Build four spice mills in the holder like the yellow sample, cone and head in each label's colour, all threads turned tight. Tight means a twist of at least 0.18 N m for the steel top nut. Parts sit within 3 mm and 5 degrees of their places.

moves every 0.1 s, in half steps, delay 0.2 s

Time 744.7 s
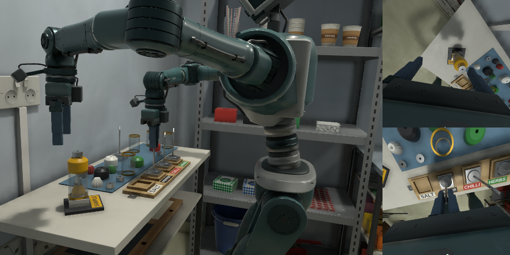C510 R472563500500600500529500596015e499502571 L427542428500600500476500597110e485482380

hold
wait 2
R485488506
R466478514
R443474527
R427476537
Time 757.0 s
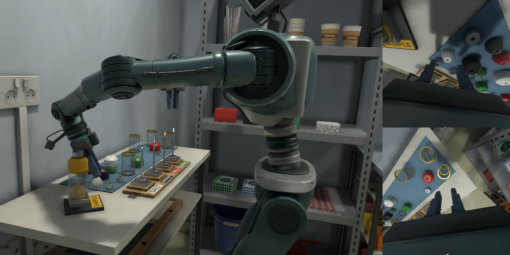C510 R479542608500600500572500569024e554492620 L433582480541591510476500597051e462505426

R500500500 L500528500
L500518500
L498510499
L500506500
hold
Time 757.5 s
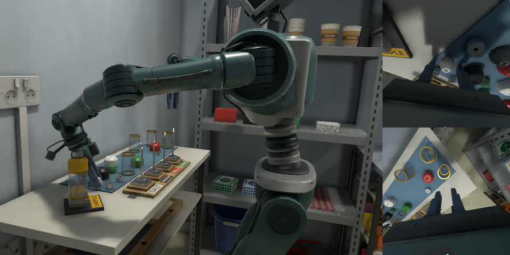C510 R479542608500600500572500569024e554492620 L433589480541591510476500597051e462509429

hold
L500500500500500500460
L500500500500500500460
L500500500500500500460
L500500500500500500460
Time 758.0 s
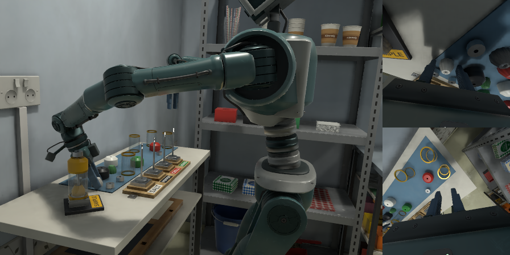C510 R479542608500600500572500569024e554492620 L433590480541591510476500597045e462510429

hold
hold
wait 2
L503480500
L508458499
L522436497
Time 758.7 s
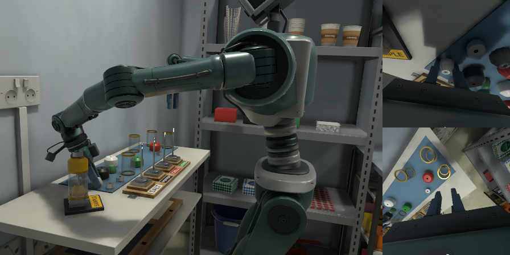C510 R479542608500600500572500569024e554492620 L433590480541591510476500597032e462510429

L537422496e500442454
L545416495e505438448
L553418494
L559422493
L559422493
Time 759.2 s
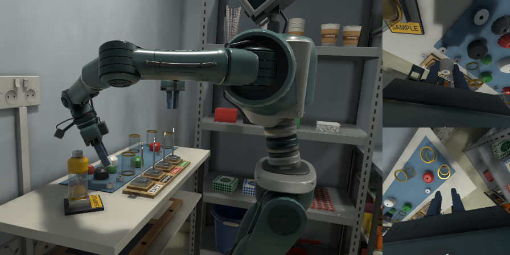C510 R479543608500600500572500569024e554493620 L442570479540591510476500597032e463497418

L562430493
L561438494
L549458496
L534480496
L518494496
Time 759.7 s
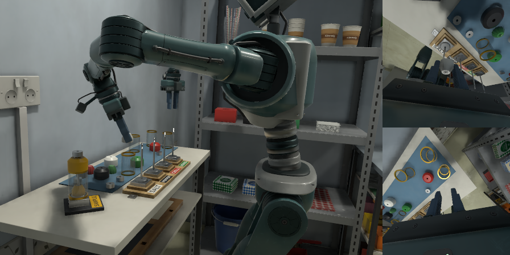C510 R479542608500600500572500569024e554493620 L458551477541591510476500597032e467487405

L506498499
hold
hold
hold
L509502502
L516502505
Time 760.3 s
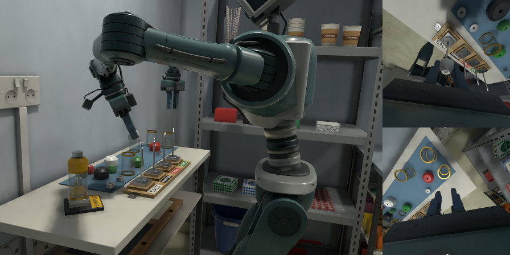C510 R479542608500600500572500569024e554493620 L462550477541591510476500597032e469486403

L521502506
L523504506
L518508504
L510510503
L506510502
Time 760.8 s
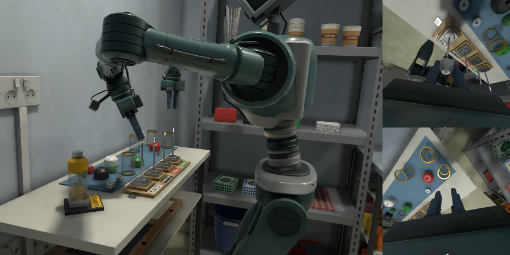C510 R479542608500600500572500569024e554493620 L467551478541591510476500597032e469486402

L504510501
L502512501
L500518500
L498532499
L498544499
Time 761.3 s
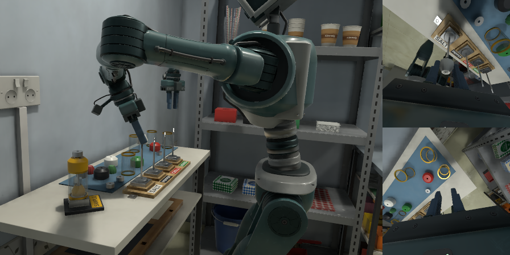C510 R479542608500600500572500569024e554493620 L468554478541591510476500597032e468487403

L500560500
L499570502e493526512
L500572500e492524517
L500566500
L500552500
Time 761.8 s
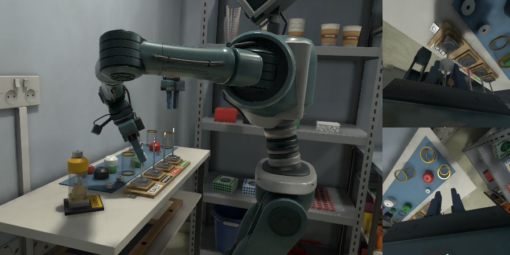C510 R479542608500600500572500569024e554493620 L468569478541590510476500597032e467493405

L500538500
L500524500
L500514500
L498506499
L500502500
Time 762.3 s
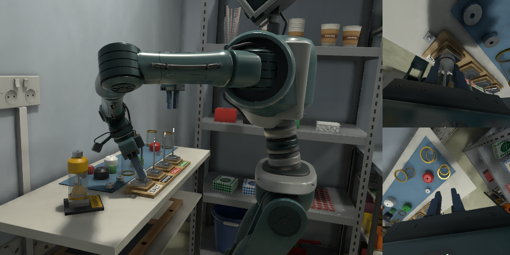C510 R479542608500600500572500569024e554493620 L468581478541591510476500597032e466499407

hold
hold
L500500500500500500515
hold
hold
hold
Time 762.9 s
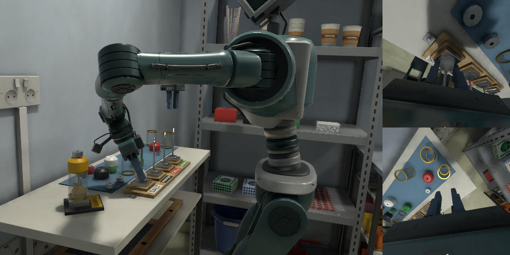C510 R479542608500600500572500569024e554493620 L468581478541591510476500597037e466500407

hold
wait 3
L487484500500490500500
L470468499500478500500
L441464504500460500500
L414472512500444500500
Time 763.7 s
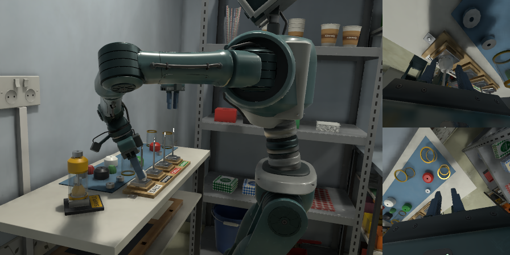C510 R479542608500600500572500569024e554493620 L466579478540591513471500596047e466499407

L403482523500430500500
L403492533500422500503e493492512
L407498544500418500500
L411502552502418501500
L419508561502420501500
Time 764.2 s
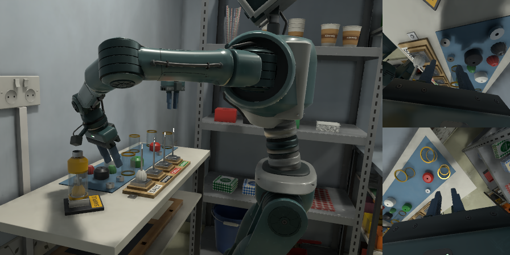C510 R479542608500600500572500569024e554493620 L442573484526591533421500561050e466497406

L423512569499420502500
L432514576499428502500
L444518578502438501500
L463520563502458501500
L481520541500476503500e493498551
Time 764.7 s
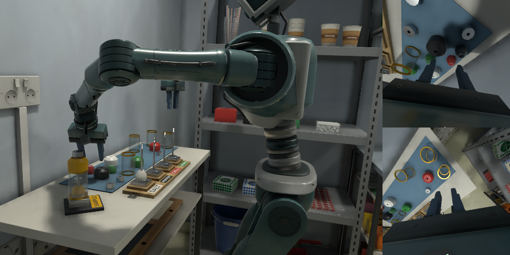C510 R479542608500600500572500569024e554493620 L421576503498591542400501492050e462497420

L492512519e498496529
Le499500507
L500500500500500500500
L500502500
hold
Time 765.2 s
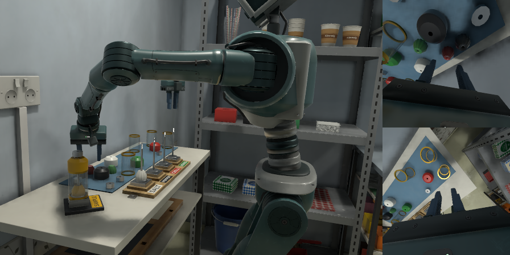C510 R479542608500600500572500569024e554493620 L417579510490591541403500476050e461497431

hold
L500508500
L500518500
L500528500
L502534501
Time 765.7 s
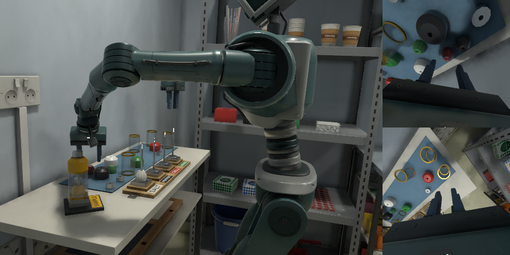C510 R479542608500600500572500569024e554493620 L417581510490591541403500476050e461498432

L502534501
L500530500
L500520500
L500512500
hold
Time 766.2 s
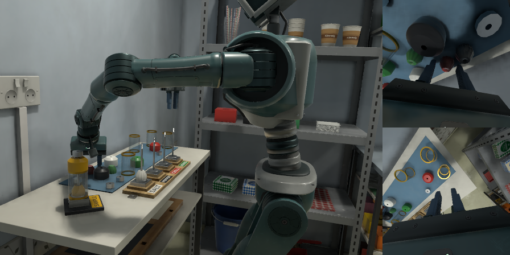C510 R479542608500600500572500569024e554493620 L417589510490591541403500476050e461503433

hold
L500500500500500500460
L500500500500500500460
L500500500500500500460
L500500500500500500465
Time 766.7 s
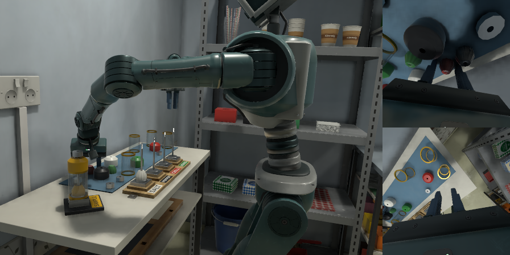C510 R479542608500600500572500569024e554493620 L417590510490591541403500476040e461504434

hold
hold
L506476499500498500500
L514452501500496500500
L533432506500492500500
L558422510500490500500
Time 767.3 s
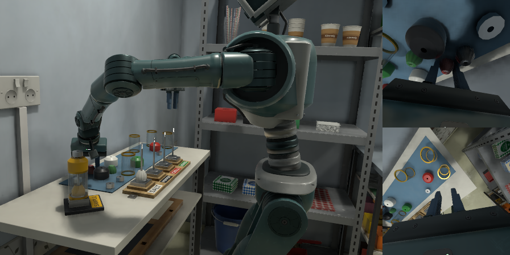C510 R479542608500600500572500569024e554493620 L417588510490591541403500476033e461503433

L575424511500488500500
L584434510498486499500e511428486
L590442512500484497500e511452483
L591446513501484498500e512454491
L593450515500484500500e513448506
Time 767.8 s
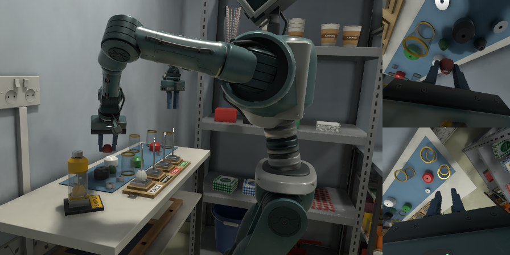C510 R479542608500600500572500569024e554493620 L433569512485591540406499466033e463482428

L597452516500484500500e515448517
L597458516501484498500e515452522
L598462514500484497500
L598468514500486497500
L594474513500488500500
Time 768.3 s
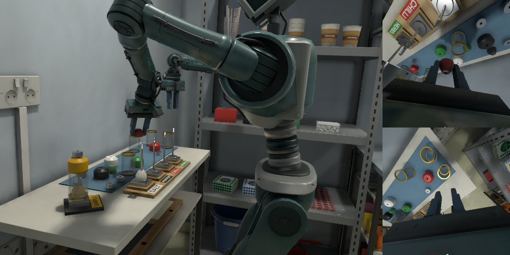C510 R479542608500600500572500569024e554493620 L460555516479590537412500452033e466468430

L575486511500492500500
L552496508501496498500e506488531
L526502505
hold
hold
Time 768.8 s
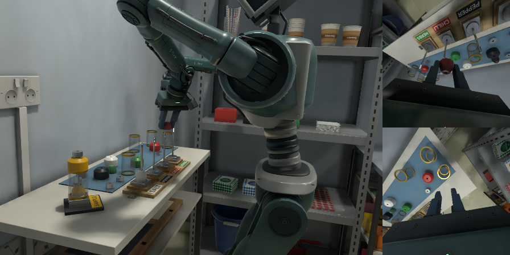C510 R479542608500600500572500569024e554493620 L482549519476591535417500444033e469462439

hold
hold
L495502506
L489506514
L486506517
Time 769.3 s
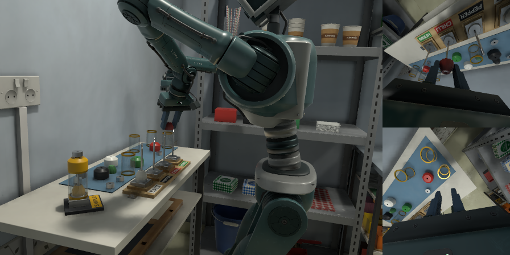C510 R479542608500600500572500569024e554493620 L483550519477591535417500444033e469461440

L488506519
L490508515
L494508511
L496508505
L499508502
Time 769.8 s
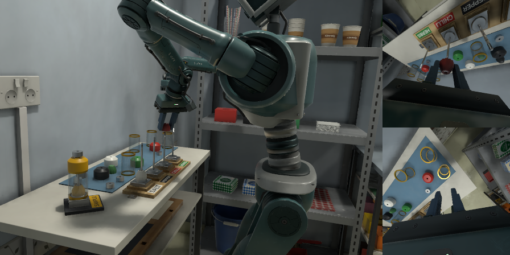C510 R479542608500600500572500569024e554493620 L480552524477591535417500444033e469464443

L500512500
L500518500
L500532500
L500546500e494524518
L500560500e491536524
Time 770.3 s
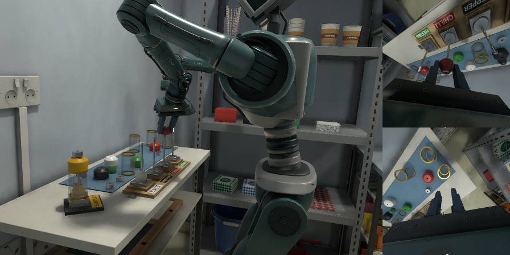C510 R479542608500600500572500569024e554493620 L479556524477591535417500444033e468466445

L498570499e488548521
L500572500
L500566500
L498552499
L500536500
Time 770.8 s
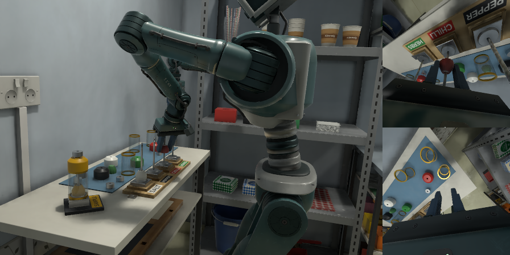C510 R479542608500600500572500569024e554493620 L479574524477591535417500444033e465478450

L501524498
L500516500e501506508
Le502500507
hold
hold
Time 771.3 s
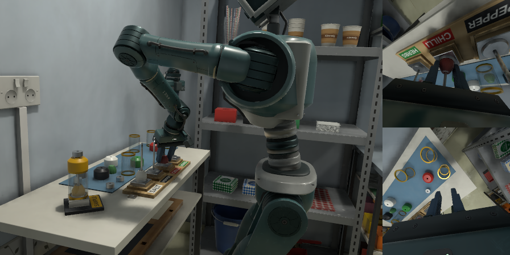C510 R479542608500600500572500569024e554493620 L479582524477590536417500444033e464486452

hold
L500502500499500502514
hold
hold
hold
hold
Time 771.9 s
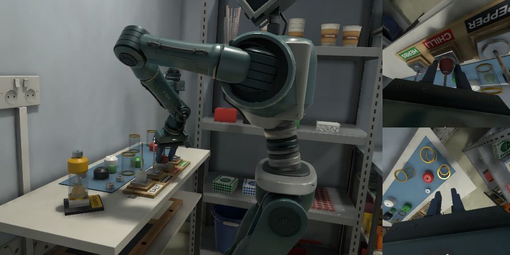C510 R479542608500600500572500569024e554494620 L479582524476590535417500444044e464486453

hold
Re500490500 L500476500
L500450500
L500424500
L501406498e514424476
L500396500e521416473
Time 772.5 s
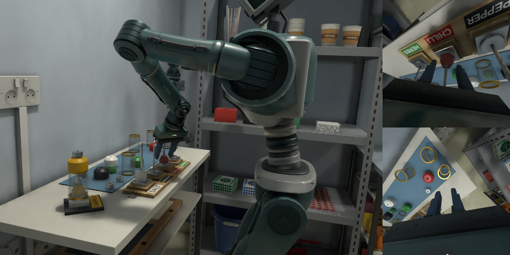C510 R479542608499600500572500569024e554492620 L479576524476590535417499444047e464481452

L498400499500498497503e524426470
L482420494e517446462
L460444486500496500500
L433476475500492500500
L412502466500488500500
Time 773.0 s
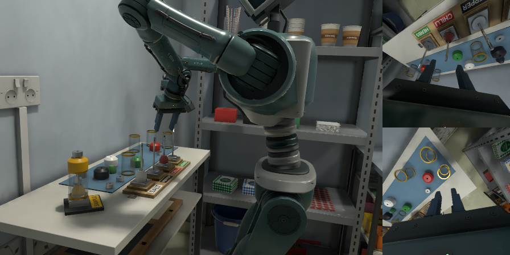C510 R479542608499600500572500569024e554492620 L478551523477591535417500444050e469462443

L404524463500486500500
L407534463500486500500e491526470
L409540464499486502500
L409544464499484502500
L410548465500484500500e483558474
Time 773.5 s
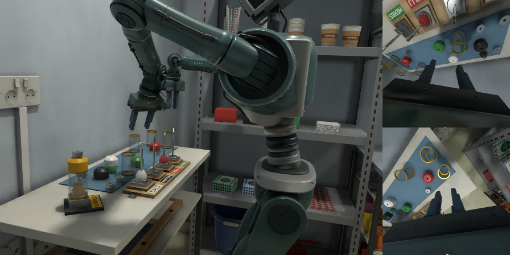C510 R479542608500600500572500569024e554492620 L455552515473591532424501435050e467465431

L412550463502484501500e483564476
L415552466502484501500e487552490
L418554468500486500500e490546500
L421556468499488502500e490562497
L425556469499490502500e492560497
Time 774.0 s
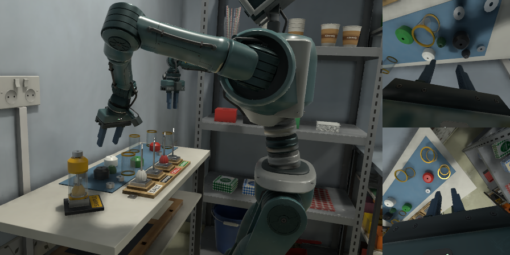C510 R479542608499600500572500569024e554492620 L430565505468591528435501424050e463479426

L443548475500492500500
L466534488
L485518496
L496504499
hold
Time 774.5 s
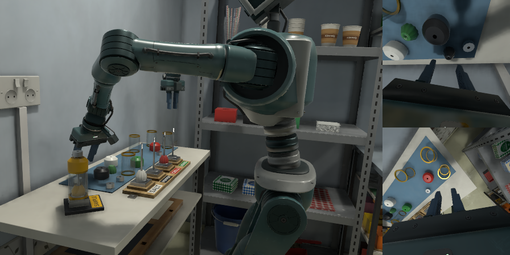C510 R479542608500600500572500569024e554492620 L413579499466591525441500419050e461492426

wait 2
L500508500
L500518500
L502528501
L499532502
L499532502
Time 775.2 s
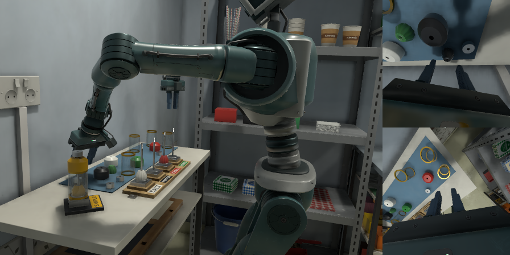C510 R479542608500600500572500569024e554492620 L413582498466591525441500419050e461494427

L500530500
L500520500
L500512500
L500504500
L500502500
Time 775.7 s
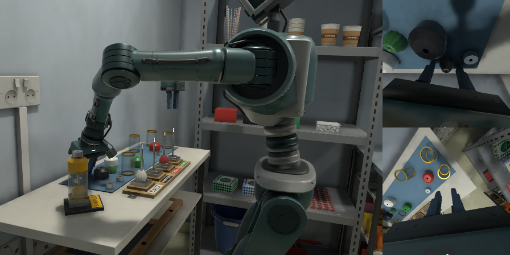C510 R479542608500600500572500569024e554492620 L413589499466591525441500419050e461499429

hold
L500500500500500500460
L500500500500500500460
L500500500500500500460
L500500500500500500465
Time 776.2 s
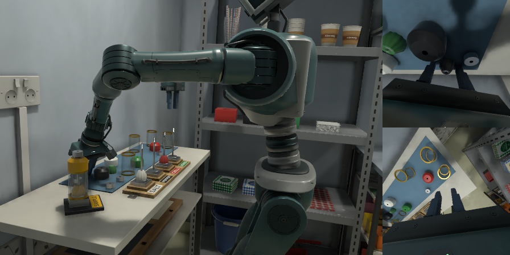C510 R479542608500600500572500569024e554492620 L412590499466591525441500419044e461499429

hold
hold
L504480501500498500500
L513456500500494500500
L528436499500490500500
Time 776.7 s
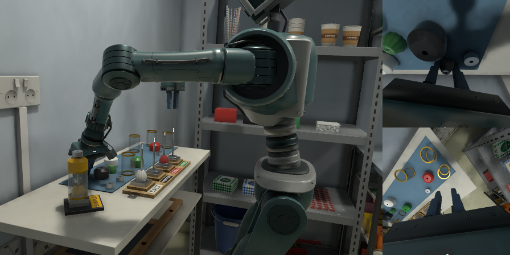C510 R479542608500600500572500569024e554492620 L413590499466591525441500419032e461499429

L546426500500488500500e504442482
L559426503500486500500
L570432502500482500500
L577438502500480500500
L579442503500478500500
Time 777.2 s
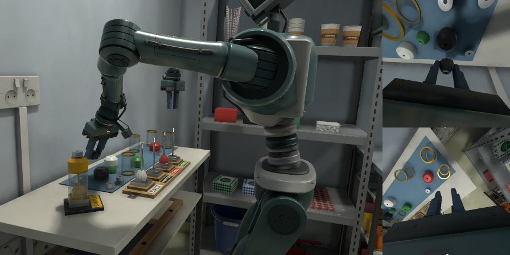C510 R479542608500600500572500569024e554492620 L424571499463590521450500413032e462486424

L582446503501478498500e509456505
L584452503500478497500
L587456502498478499500
L590458502500478500500
L592462503500480500500e508466532
